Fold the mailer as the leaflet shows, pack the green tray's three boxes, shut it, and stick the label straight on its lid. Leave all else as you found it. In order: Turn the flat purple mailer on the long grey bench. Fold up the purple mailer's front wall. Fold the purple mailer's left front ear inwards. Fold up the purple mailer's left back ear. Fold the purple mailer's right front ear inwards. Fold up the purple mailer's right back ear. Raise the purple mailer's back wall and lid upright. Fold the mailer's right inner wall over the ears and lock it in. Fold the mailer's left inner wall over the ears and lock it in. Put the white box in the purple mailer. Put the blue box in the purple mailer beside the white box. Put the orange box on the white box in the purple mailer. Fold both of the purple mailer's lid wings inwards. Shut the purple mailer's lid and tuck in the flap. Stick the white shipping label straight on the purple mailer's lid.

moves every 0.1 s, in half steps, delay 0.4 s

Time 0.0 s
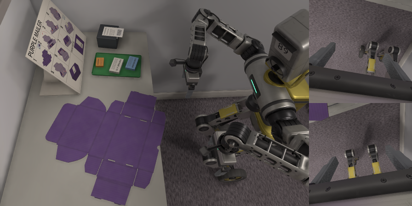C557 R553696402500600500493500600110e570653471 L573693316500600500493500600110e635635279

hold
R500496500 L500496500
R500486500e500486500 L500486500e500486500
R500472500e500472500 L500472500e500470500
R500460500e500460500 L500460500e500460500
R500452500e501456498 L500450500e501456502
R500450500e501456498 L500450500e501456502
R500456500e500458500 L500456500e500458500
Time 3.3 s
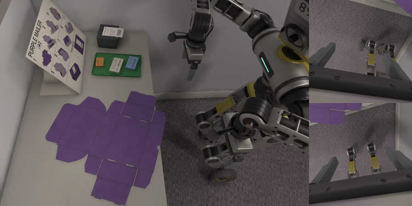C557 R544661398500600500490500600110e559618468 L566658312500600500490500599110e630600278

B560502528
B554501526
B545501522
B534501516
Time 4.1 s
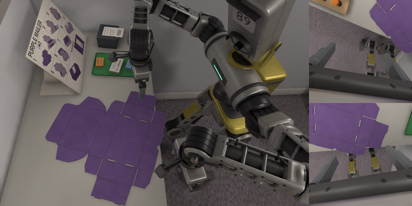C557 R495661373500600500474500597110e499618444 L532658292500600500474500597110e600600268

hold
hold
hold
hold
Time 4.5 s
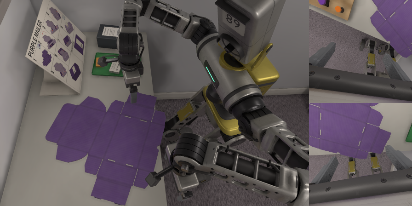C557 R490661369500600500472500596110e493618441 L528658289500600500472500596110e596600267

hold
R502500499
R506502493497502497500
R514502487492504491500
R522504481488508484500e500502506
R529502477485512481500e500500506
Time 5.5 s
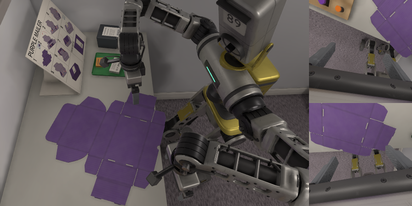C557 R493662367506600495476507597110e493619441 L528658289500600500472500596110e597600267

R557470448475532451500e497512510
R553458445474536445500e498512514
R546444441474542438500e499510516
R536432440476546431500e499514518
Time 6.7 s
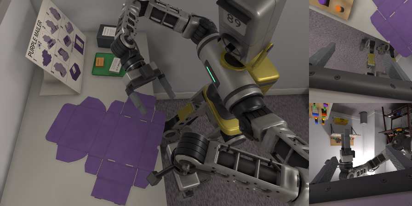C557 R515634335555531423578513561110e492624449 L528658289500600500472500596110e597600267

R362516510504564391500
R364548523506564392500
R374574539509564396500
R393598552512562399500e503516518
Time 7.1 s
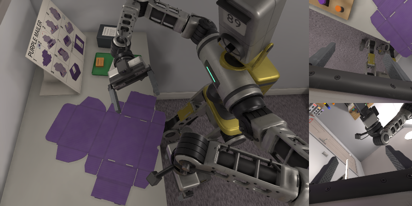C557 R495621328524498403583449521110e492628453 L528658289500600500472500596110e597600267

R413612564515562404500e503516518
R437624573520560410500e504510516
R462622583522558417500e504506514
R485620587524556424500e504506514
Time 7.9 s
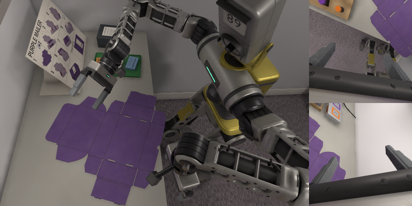C557 R452655348450542424451414485110e494633461 L528658289500600500472500596110e597600267

R551562581530534453500
R555550576529530456500
R553536569528526462500
R551526561526522468500
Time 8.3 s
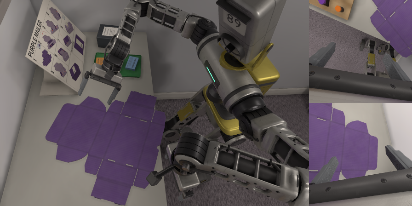C557 R456678368458578454413451497110e495635464 L528658289500600500472500596110e597600267

R547520553523518471500e501508504
R541514545519514476500
R533508537516512482500
R526504526513508485500
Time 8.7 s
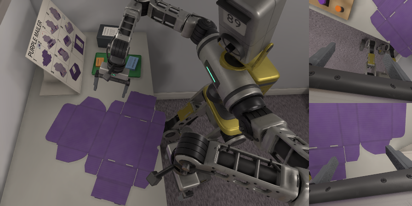C557 R468689384479596480402481511110e496635466 L528658289500600500472500596110e597600267

R516502517509506490500
R508502509506502495500
hold
R500500500
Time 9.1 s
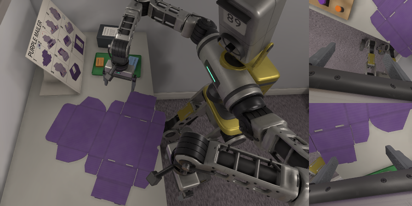C557 R477692394495600495402496521110e496636467 L528658289500600500472500596110e597600267

hold
hold
hold
L501500496
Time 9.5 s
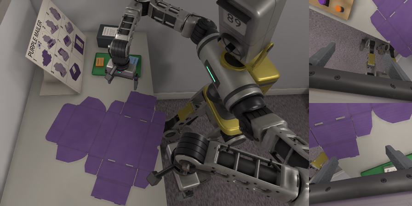C557 R479693397500600500403500523110e496636467 L528658289500600500472500596110e597600267

L503500490
L503500484501502502500
L505500476503502505500e523512494
L509502469503504505500e529514494
L512502464505504506500e533520493
L514506458506506508500e536528490
L515510456506508508500e537534486
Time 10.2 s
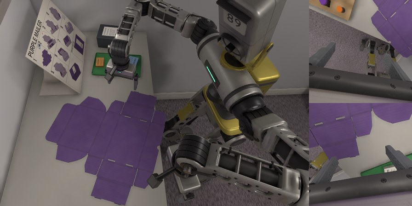C557 R479693397500600500403500523110e496636467 L528658287499600500473499596110e598601266

L515516454506510508500e535540485
L515522456508512509500e534546485
L514528460508516509500e532552484
L512534466509520511500e525560484
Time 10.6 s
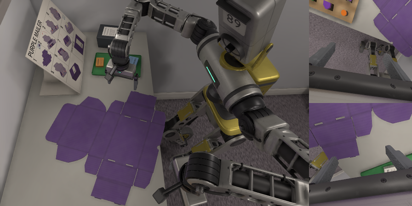C557 R479693397500600500403500523110e496636467 L531659280494600504476495597110e605606264

L506542473509526511500e519564485
L499548481509530511500e511568484
L492552491509534511500e498566485
L484554504509538511500e488572484
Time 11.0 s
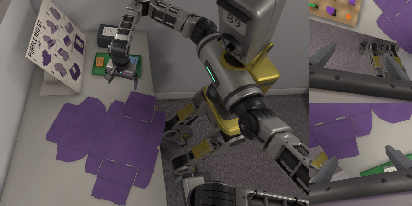C557 R479692397500600500403500523110e496636467 L534663271488599511486488598110e612616261

L475554514507542512500e476570483
L467552522505548512500
L462550531502552513500e455558489
L457548540501554513500e446550491
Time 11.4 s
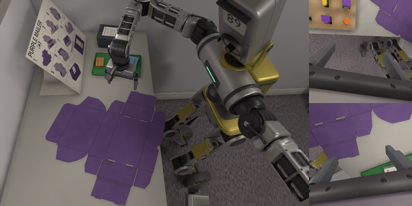C557 R479693397500600500403500523110e496636467 L534673266483596521509480598110e615630257

L452540544497556512500e440536493
L449532546494560513500e430528497
L451526546490560512500e432516499
L454522545488558511500e429506502
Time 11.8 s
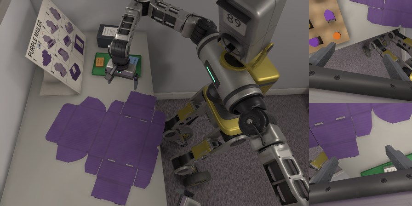C557 R479692397500600500403500523110e496636467 L527685271484594531544478587110e607644255

L455514541485558510500e430498505
L458510538483556508500e431490507
L461506533481554507500e437484509
L466502525481550507500e443478511
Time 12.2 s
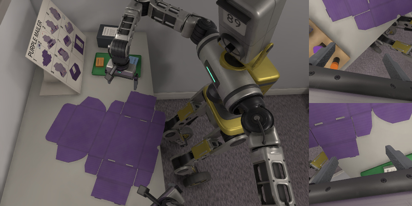C557 R479693397500600500403500523110e496636467 L517692281490594534578486561110e593651254

L470498518480544505500e451474511
L473496513480540505500e455472512
L476496510482536503500e461474512
L479494507483530501500e466476511
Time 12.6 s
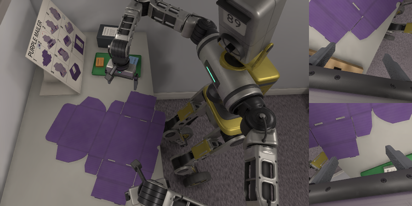C557 R479693397500600500403500523110e496636467 L508695289497597524597497524110e578649255

Re500500500 L483494501485524502500e474476511
L487494501487520501500e483480508
L492496500492514500500e483486508
L494496500494508500500
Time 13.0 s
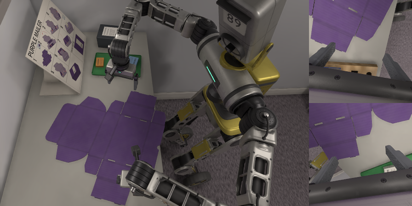C557 R479693397500600500403500523110e496636467 L502694292500599511600501493110e568643258

hold
hold
hold
hold
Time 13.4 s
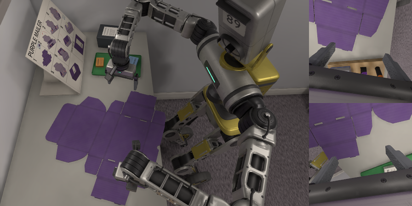C557 R479693397500600500403500523110e496636467 L499693292500600501598500478110e564639260

hold
R499522502500500500474 L501522498500500500474
R499546504500500500460 L503544497500500500460
R499562504500500500462 L503562497500500500460
R497566503500500500460 L502566494500502500460
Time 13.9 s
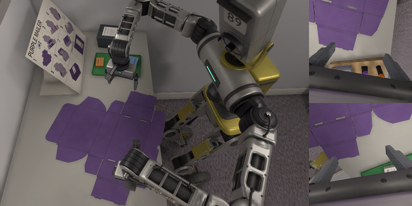C557 R479693397500600500403500523110e496635467 L498693292500600500597500477110e563639260

R497568503500500500467 L502568494500502500460
R497568503500500500470 L503568497500500500469
R499564502 L502564499e495518503
R499558502 L500558500
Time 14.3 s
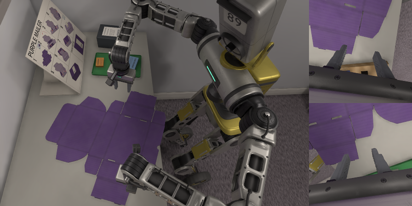C557 R479702397500600500403500523036e496639467 L499703291500600500597500477046e563642260

R501546498 L498546499
R501532496 L499534502
R504518495e496502491 L496518505
R502506494 L496506507
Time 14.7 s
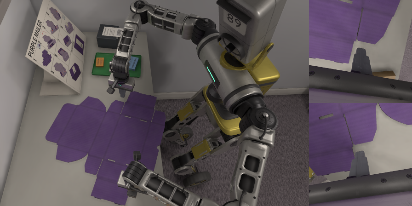C557 R479717398500600500403500523000e496646467 L499717291501600500597499476000e563647260

R495502496500498500500 L499502510502496501500
R484502497498494499500 L505502512502492501500
R471502498498490499500 L511502512500490500500
R467502499500488500500 L515502513500490500500
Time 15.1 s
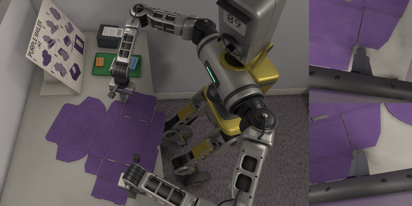C557 R479722397500600500403500523000e495649465 L499722291500600500597500476000e562650261

R463502500500486500500 L517502513500486500500
R456502500500482500500 L520502518500484500500
R451502498499480502500 L523502521501480498500
R447502497500478500500 L524502524502478499500
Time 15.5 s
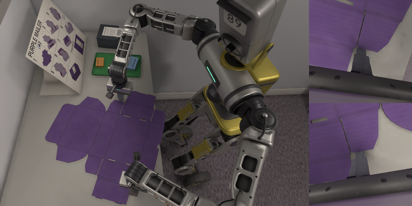C557 R475722397500600500402500518000e495649464 L500722293500600500598500482000e562650261

R445502495500478500500 L523502528502476501500
R442502492500478500500 L522502531500476500500
R445502490500476500500 L522502533501478498500
R447502489500478500500e490496464 L520502533501478498500
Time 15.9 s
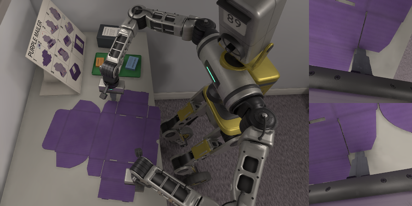C557 R466722397500600500400500505000e494649462 L505722297500600500600500495000e564650260

R453502489499480502500 L518502530500480500500
R457502490499482502500 L514502529500482500500
R467502491500484500500 L512502524502484501500
R471502492500488500500 L510502522502488499500
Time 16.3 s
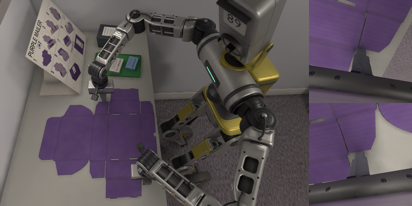C557 R454722395501600500401501488000e492650455 L509722303500600500599500512000e565651260

R477502491500490500500 L508502517501490498500
R481502493500492500500 L506502516500492500500
R489502495500494500500 L503502511500494500500
R496502499 L501502504
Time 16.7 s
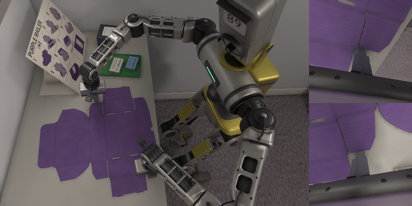C557 R446722393500600500403500475000e490650448 L512722309499600500597501525000e564652260

hold
hold
R500482500 L500484500
R503462497 L501466504e501480496
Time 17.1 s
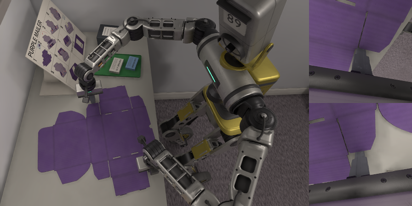C557 R443722392500600500405500470000e489651444 L514722312500600500595500530000e563652261

R510446478492502500500 L504462528e484480506
R523450457485502496516 L511472557500502500500
R536470433479502494500 L514488581
R545492415473502492534 L515500592500502500500
R548508412471502492500e499516489 L518508597500502500500
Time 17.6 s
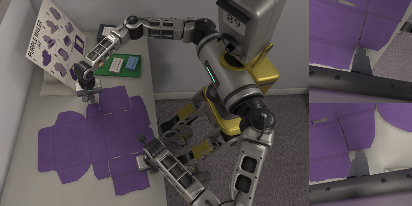C557 R443719392500600500405500470000e489649445 L514719312500600500595500530000e562651261

R545514415473502492537 L517508599
R545516417473500492500 L518508597500502500500
R544518419473500492520 L516508594e437510567
R535522435479502494500 L514512583e449512562
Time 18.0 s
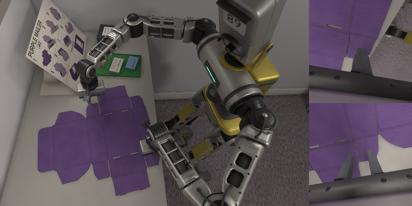C557 R450712378504599485404500472046e489649445 L516716328500600500596500529000e553651266

R524526453485502496500 L508516565502502501500
R511530476490500497500 L503524534
R504532493 L497526512
R500530500 L498516501
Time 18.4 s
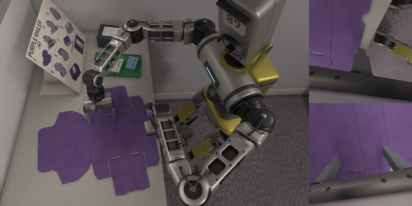C557 R460715361510594466404500472100e489654442 L520717348500600500596500528000e538654279

R502530501 L498506499
R501532502 L491502495
L481502493
L474502490
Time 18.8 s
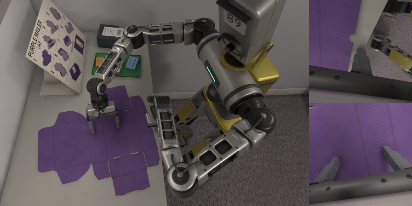C557 R463721354511590459404500473100e490659439 L521722357500600500596500527000e534658287

L475500493
L483498495
R502532501 L485496496
hold
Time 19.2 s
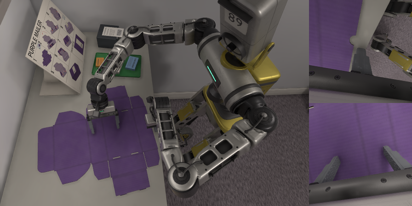C557 R463721354512590458404500473100e491659439 L520722357500600500596500527000e534658287

hold
L490498499
hold
hold
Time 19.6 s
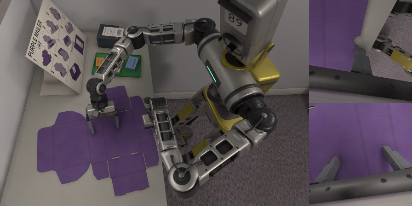C557 R463721354512590458404500473100e490659439 L518722356501600500596499527000e534658286

L486484498
L484470497
L480462496
L478460496
L473460494
L463462491
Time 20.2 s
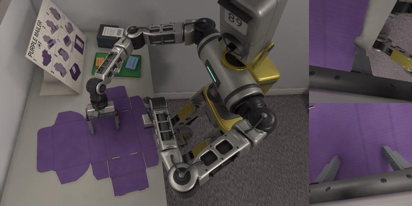C557 R462721354512590458404500473100e490659439 L517721356501600500596499527000e534657286

L447472483
L431484474
L418498466
L417518462
